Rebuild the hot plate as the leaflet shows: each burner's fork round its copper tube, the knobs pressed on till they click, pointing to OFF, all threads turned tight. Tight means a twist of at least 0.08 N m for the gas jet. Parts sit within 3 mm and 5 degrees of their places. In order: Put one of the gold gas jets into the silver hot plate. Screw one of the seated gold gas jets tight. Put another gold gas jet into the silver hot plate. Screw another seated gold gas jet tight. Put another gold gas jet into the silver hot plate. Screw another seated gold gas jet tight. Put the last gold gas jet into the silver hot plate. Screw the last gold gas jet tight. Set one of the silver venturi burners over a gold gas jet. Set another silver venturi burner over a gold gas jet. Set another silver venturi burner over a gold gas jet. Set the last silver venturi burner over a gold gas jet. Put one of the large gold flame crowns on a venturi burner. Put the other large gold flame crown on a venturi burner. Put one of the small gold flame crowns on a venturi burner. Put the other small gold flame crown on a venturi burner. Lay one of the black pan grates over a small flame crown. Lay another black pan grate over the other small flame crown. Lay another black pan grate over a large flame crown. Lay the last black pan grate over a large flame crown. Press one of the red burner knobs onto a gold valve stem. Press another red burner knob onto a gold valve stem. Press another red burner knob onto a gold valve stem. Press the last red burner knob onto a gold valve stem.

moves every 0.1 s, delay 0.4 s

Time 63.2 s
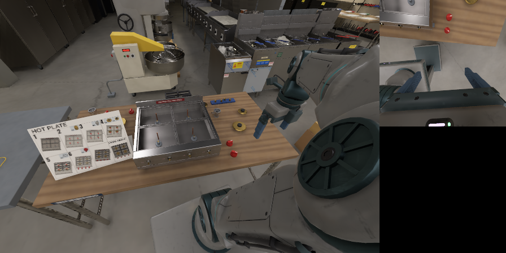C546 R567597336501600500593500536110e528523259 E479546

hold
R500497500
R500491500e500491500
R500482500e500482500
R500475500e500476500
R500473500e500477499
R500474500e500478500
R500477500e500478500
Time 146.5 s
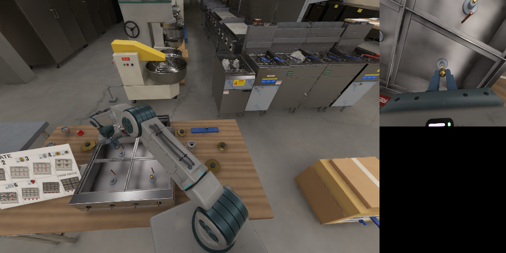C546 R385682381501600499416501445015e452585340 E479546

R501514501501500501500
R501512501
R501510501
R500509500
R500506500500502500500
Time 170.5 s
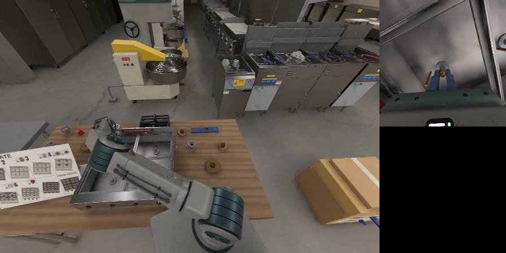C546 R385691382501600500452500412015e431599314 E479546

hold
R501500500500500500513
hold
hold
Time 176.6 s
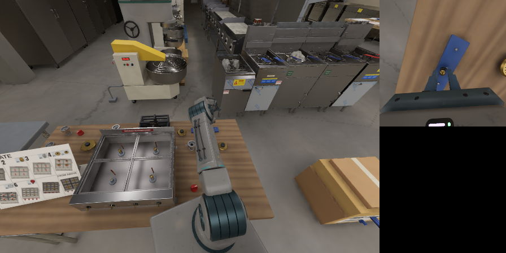C546 R531708445500600500553500415025e508607372 E479546

R500500500500500500475
hold
hold
hold
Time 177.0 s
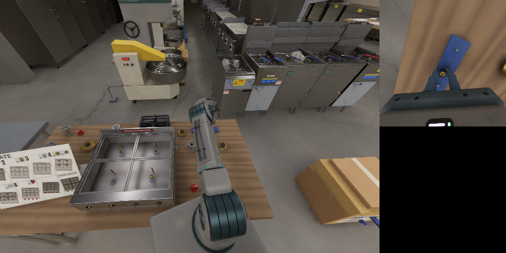C546 R531709445500600500553500415025e508607372 E479546

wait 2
R500480500500498500500
R500458500500495500500
R499439500501491500500
R499436498500487500500
R491439493500480500500e489455487
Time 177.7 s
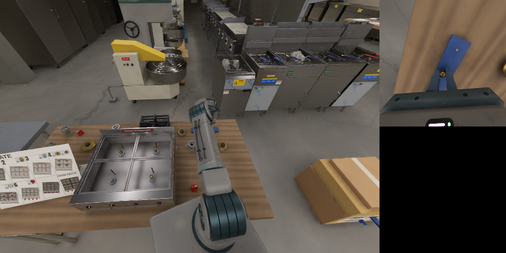C546 R531708445500600500554500416014e508606371 E479546

R483447486499473499500e484455483
R473461479500467499500e482456481
R469473475500464500500e484460479
R467483473500463500500
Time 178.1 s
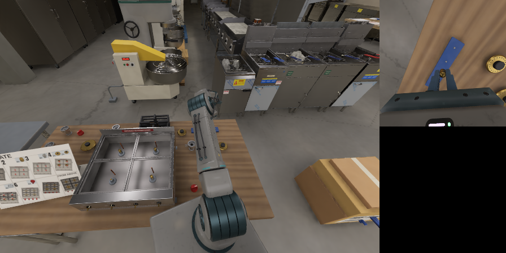C546 R531685445500600501565501424014e505587367 E479546

R466486473500463499500
R464489473500463499500
R464491472499463500500
R465492472499463500500
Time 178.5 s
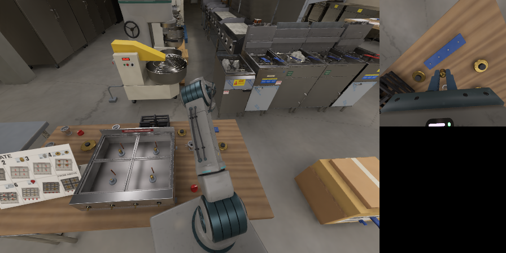C546 R522672438500600501589500455014e500574361 E479546

R465493472500463500500
R464495472500464500500
R464496471500464500500
R464497471500463500500
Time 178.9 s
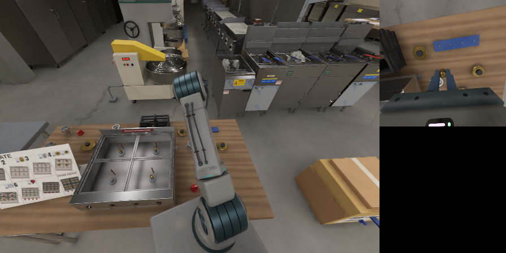C546 R506666426500600500599500512014e494559351 E479546

R464497471500463500500
R463498471500463500500
R463499472500464500500
R464500471500464500500
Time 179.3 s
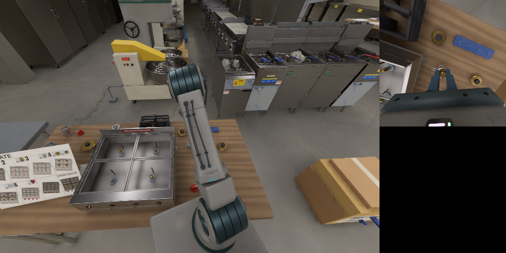C546 R492664415500600500581500559014e492552343 E479546

R464499471500464500500e491491486
R464499471500464500500
R463499471500463500500
R463500471500463499500
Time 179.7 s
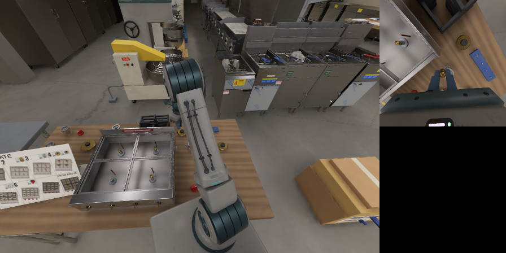C546 R477664403500600500541500591014e490547337 E479546

R464500471500463500500
R463500471500464500500
R464500471500464500500
R463500471500464500500
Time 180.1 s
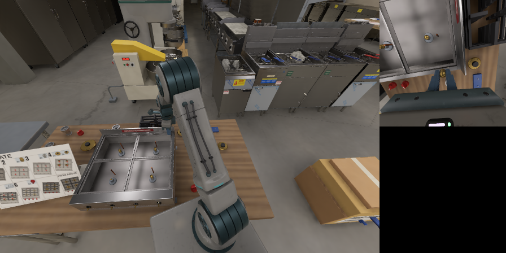C546 R462664392500600500490500600014e487544332 E479546

R463500471500463500500
R464501471500463500500
R464501471500463500500
R464501471500464500500
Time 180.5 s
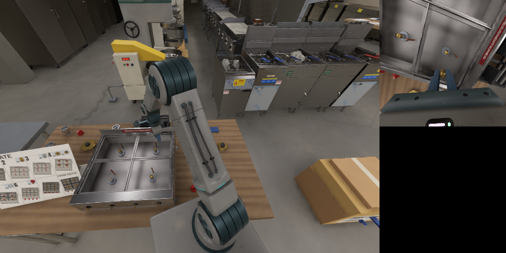C546 R447664380501600501443500582014e484543329 E479546

R463500471500464500500
R464501472500464500500
R464501472500463500500e484507497
R464502472500463500500
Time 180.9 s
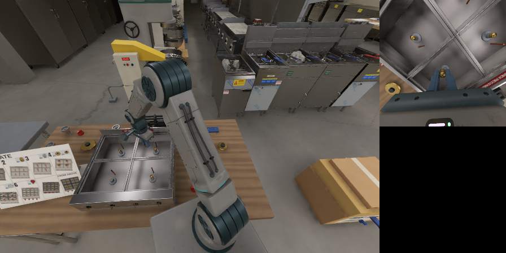C546 R432664369501600501410500543014e479544328 E479546

R464502471500463500500
R464503471499464500500
R464504472499464500500
R464505472500464500500
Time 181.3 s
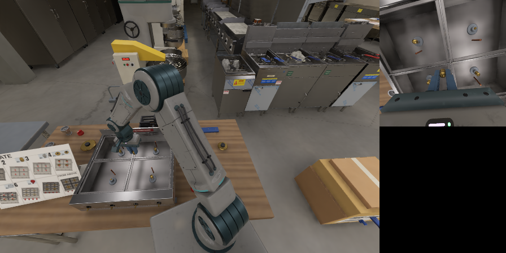C546 R417665358501600501400501493014e473547327 E479546

R465507472500463501500
R466512473500463501500
R470520476500466500500
R481534485500476500500
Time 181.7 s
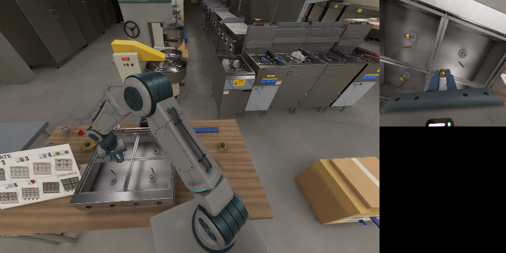C546 R402666347501600500417501445014e466553328 E479546

R492543494500486500500
R500532500
R501513500
hold
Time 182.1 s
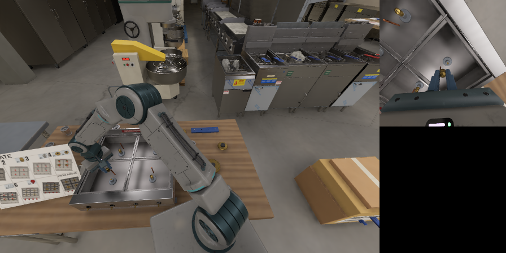C546 R389673336501600501453501412014e458562329 E479546

hold
R500500501
R499503501
R498508500
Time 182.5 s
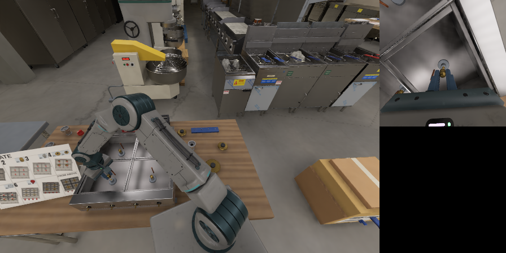C546 R388683336501600501460501408014e455567331 E479546

R498513500499499501500
R498513500
R499511501500500501500
R499509500
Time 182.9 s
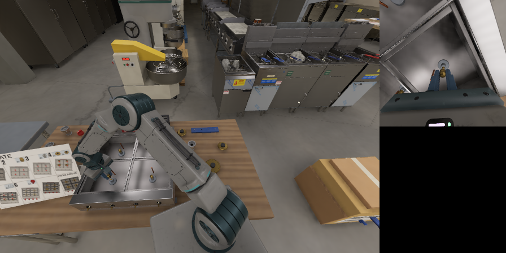C546 R388684336501600501459501409014e454568331 E479546

R500508500
R500506500
R500504500500509500500
R500503500500525500500e494497490
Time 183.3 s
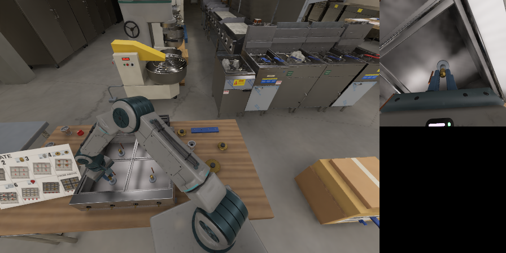C546 R387689336500600500460500408014e453571332 E479546

R500501500500529500500
R500497500500518500500
R500495500
hold
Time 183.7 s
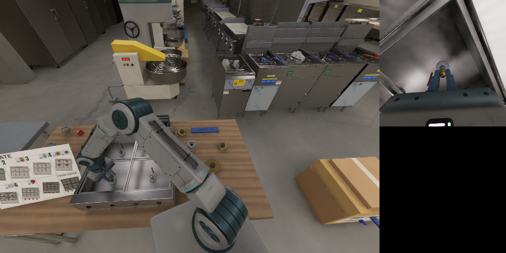C546 R387690336500600501453500412014e451571330 E479546

hold
R500498500
R500501500500504500500
R500501500500524500500
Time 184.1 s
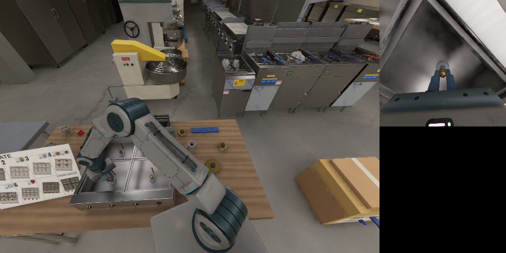C546 R388690336500600501435500424014e451570328 E479546

R500501500500546500500
R500501500499559500500
R500501500499562500500
R500501500500563500500e488496476
R500501500500563500500
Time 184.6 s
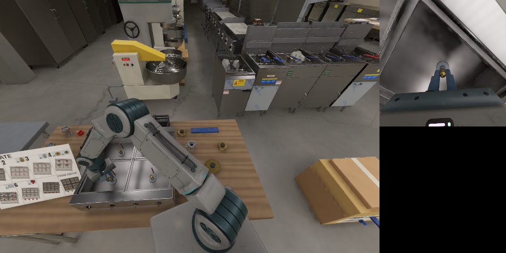C546 R387690336500600501421500439014e449570326 E479546

R499501499500562500500
R499502499500562500500
R499502499500562500500
R498502499499562500500
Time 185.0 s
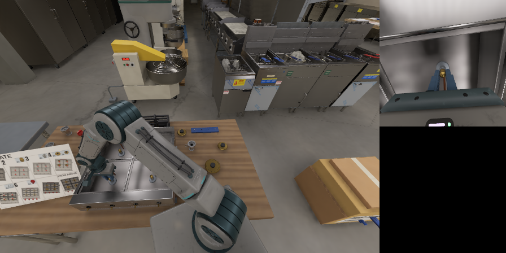C546 R388690336500600501402500521014e445567318 E479546

R498502499499562500500e489502477
R498502499499562500500
R498502499500562500500
R498502499500563500500
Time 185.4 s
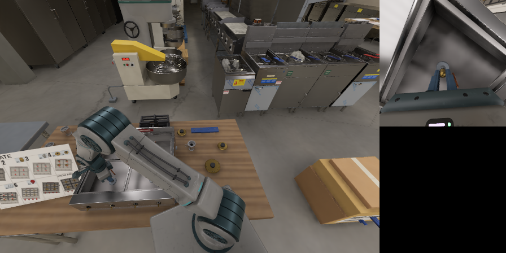C546 R388690336500600501452499588014e442567309 E479546

R498502500500563500500
R498502500500562500500
R498502500500562500500e490509478
R498502500500562500500
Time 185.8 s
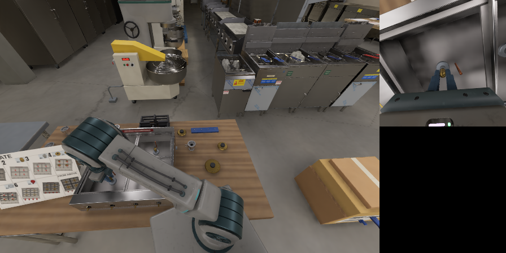C546 R388690336500600501526499597014e438568303 E479546

R499502500500562501500
R499502500500562501500
R499502500499563500500e491513479
R499502500499563500500
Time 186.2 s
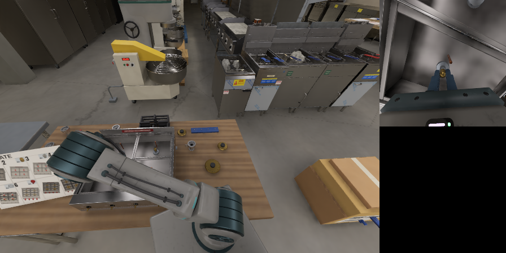C546 R388690336501600501594499533014e434571292 E479546

R499502500500562500500
R499502500500562500500
R499502500500562500500
R500502500499562500500e493516482
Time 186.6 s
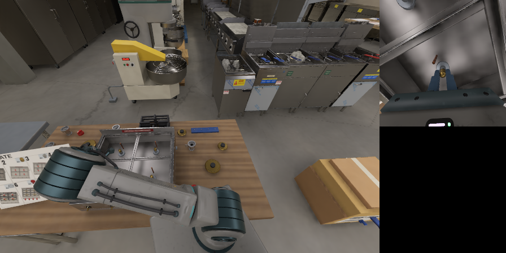C546 R388690336500600500586500449014e431575284 E479546

R500502500499562500500
R500502499499563500500
R500502499499563499500
R500502499499558499500
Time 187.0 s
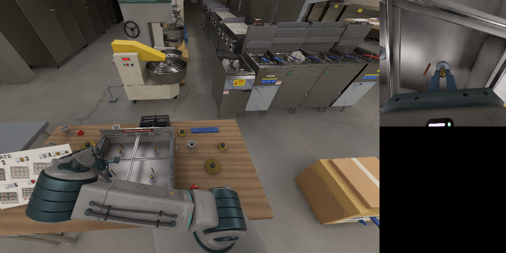C546 R387690336500600501517501401014e429580277 E479546

R500502499499538500500e497511492
R499502499500516500500
hold
hold
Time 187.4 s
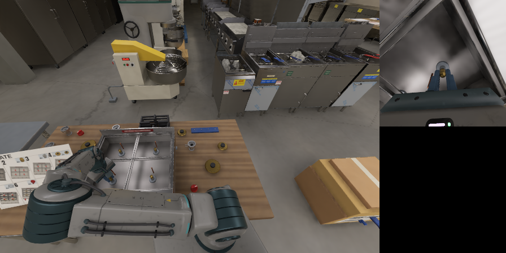C546 R388690336500600501436500423014e427585272 E479546

R499502498499499500510
hold
hold
R502501502500500500500
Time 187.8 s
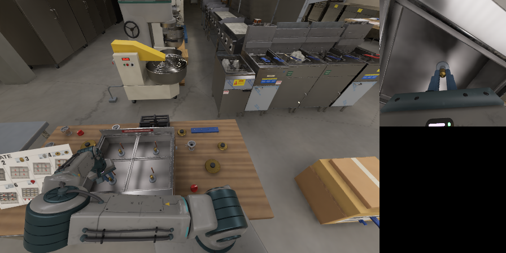C546 R387690336500600501420501441014e426587270 E479546

R502500502500496500500
R501500501501476500500
R500500500501453500500
R500500500500439500500
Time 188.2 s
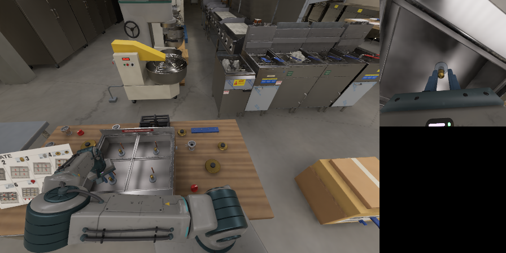C546 R387691336500600500420500440024e426587271 E479546

R500500500500437500500e504487514
R500499500500437501500
R501499499500437501500
R501499501500436501500
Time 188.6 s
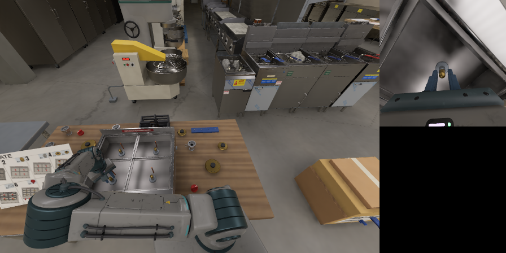C546 R387691336500600501451501413024e427583274 E479546

R501500501501436500500e506489515
R500500500501437500500
R500499499500437500500
R500499501500437500500
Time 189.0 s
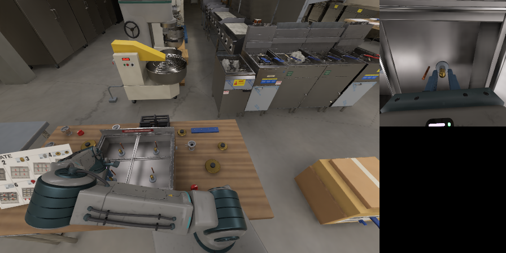C546 R387691336500600500526500403024e429579279 E479546

R500499501500437500500
R500500499500437500500
R500499500500437501500e507492519
R501500500500437500500
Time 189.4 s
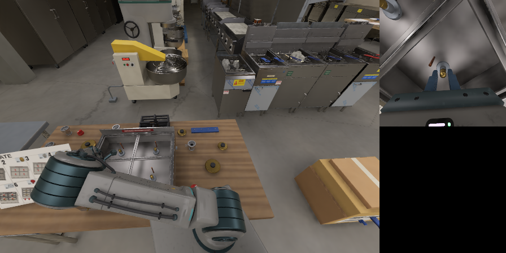C546 R388691336500600500595500469024e433573288 E479546

R501500500501436500500
R500500500501436500500
R500499501500437500500
R500499501500437500500
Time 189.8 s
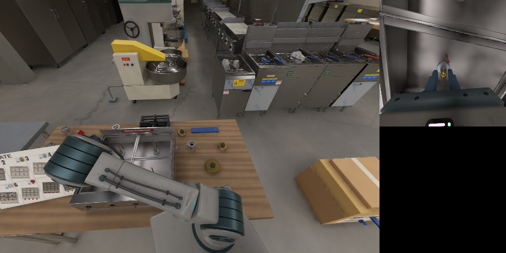C546 R388691336500600500584500554024e436570296 E479546

R500499500500437500500
R501500500500437500500
R501500500500437500500
R500500500500437500500e509500519
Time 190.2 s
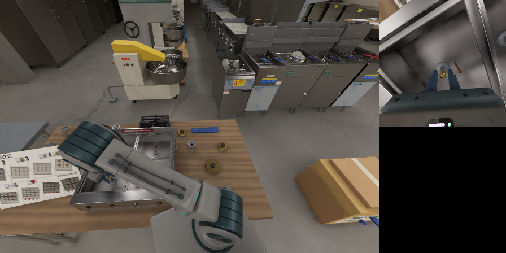C546 R387691336500600501523499597024e438568302 E479546

R500499500500437500500
R500499500500437500500
R501500501500437501500
R501500500500437501500
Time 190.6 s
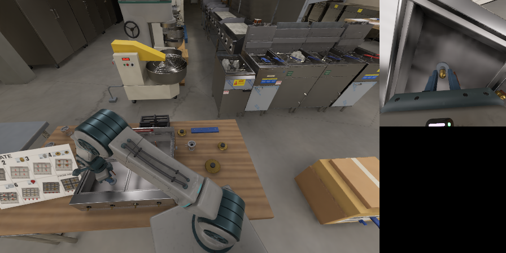C546 R388691336500600500431500572024e443568314 E479546

R501500500500437500500
R500500500500437500500e509506518
R500500501500437500500
R500500500500437500500
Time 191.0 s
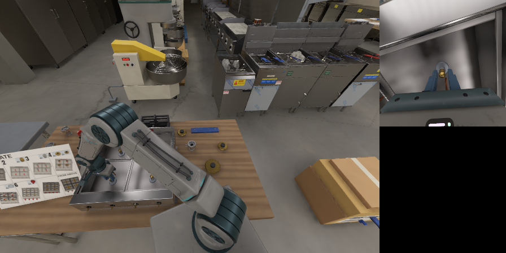C546 R388691336500600500400500493024e448569322 E479546

R500500500500441500500
R500500500500461500500e508508516
R500500500500484501475
hold
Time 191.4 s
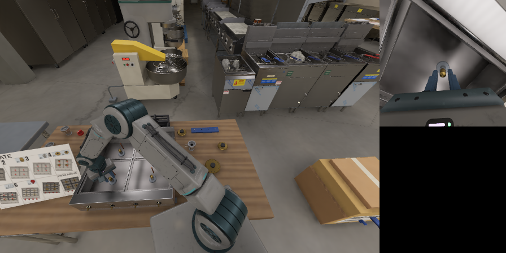C546 R387691336500600500442500418024e451571330 E479546

R501500500500500500500
hold
hold
hold
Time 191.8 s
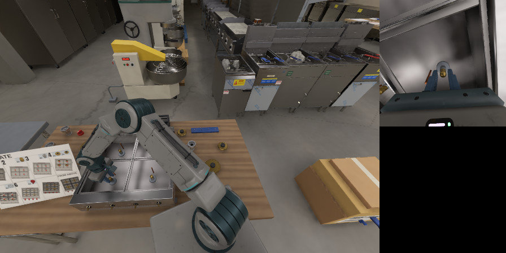C546 R387691336500600500484500401015e453573334 E479546

R501500501500525500500
R501500501500549500500
R501500500500563500500
R500500500500564500500
R500500500500564499500
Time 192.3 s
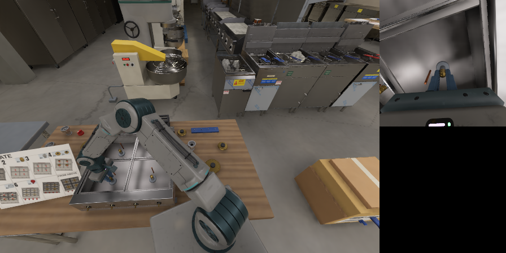C546 R387691336500600500483500401014e453573333 E479546

R500500500500563500500
R500500500500563500500
R500500500500563500500e489495476
R499500499499564500500
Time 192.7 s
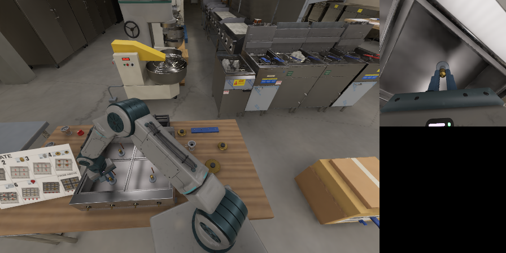C546 R387691336500600501415500448014e449570326 E479546

R499500499499563500500
R499500499500563500500
R498500499500563500500
R498500499500563500500
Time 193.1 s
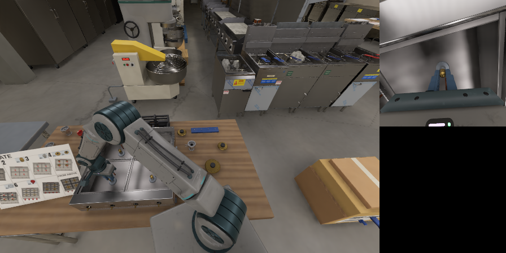C546 R388691336500600501406500533014e445568317 E479546

R498500499499563500500e489502476
R498500499499563500500
R498500499500563500500
R498500499500563500500
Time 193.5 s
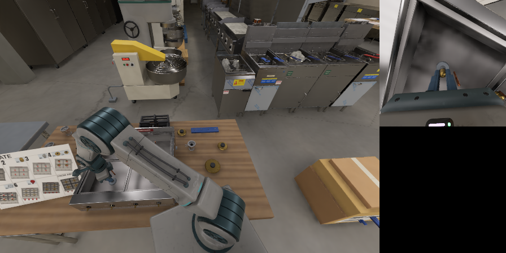C546 R388691336500600501465499594014e441567309 E479546

R498500500500563500500
R498500500500563500500
R498500500500563500500
R499500500500564500500
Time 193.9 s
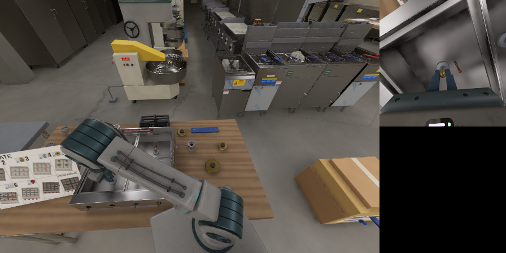C546 R388691336500600500550499586014e437568299 E479546

R499501500500564500500e491510478
R499501500500563500500
R499501500500563500500
R499501500499563500500e492514480
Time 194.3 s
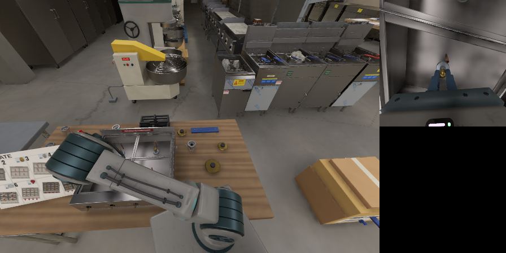C546 R388691336500600500599499516014e434571291 E479546

R499501500499563500500
R499501500500563500500
R500501500500563500500
R500501500500563500500
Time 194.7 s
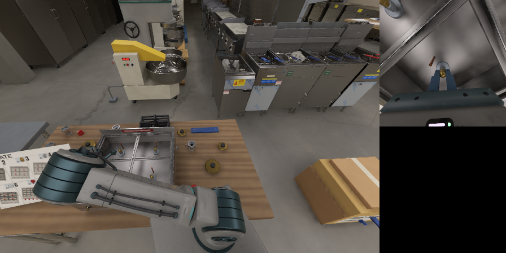C546 R388691336500600501575500434014e431576283 E479546

R500501500499563499500e494516485
R500501499499563500500
R500501499499559500500
R500501499500539500500
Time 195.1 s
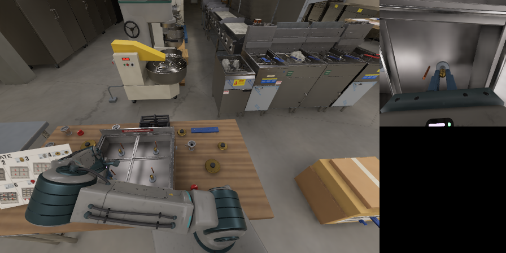C546 R388691336500600501497501400014e428580276 E479546

R500501499500517500500
R499501498
hold
hold
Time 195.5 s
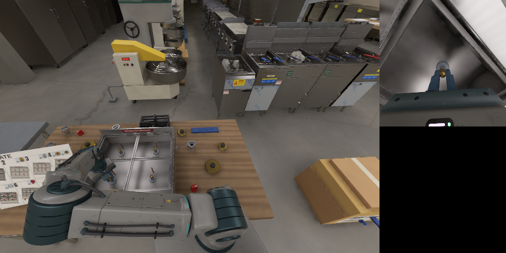C546 R388691336500600501430500429014e427584272 E479546

R499501498499499500510
hold
hold
hold
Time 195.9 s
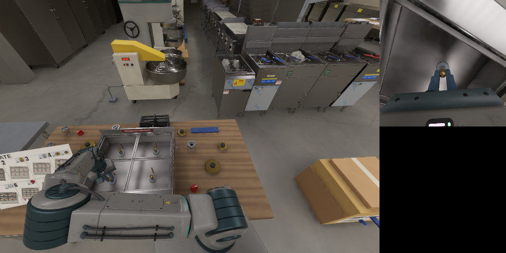C546 R388691336500600501419500441014e427585271 E479546

R502500501500486500500
R501500501501463500500e502494505
R501499501501445500500
R500500500500438500500
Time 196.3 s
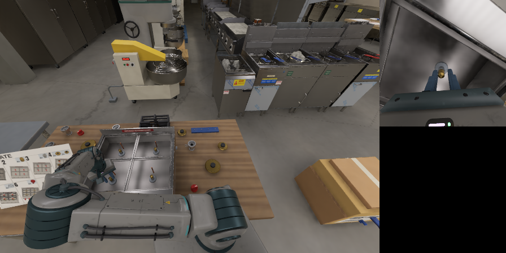C546 R387691336500600500420500440024e427585272 E479546

R500499501500437500500
R500500500500436500500e505488514
R500499500501436501500
R501500500500436501500
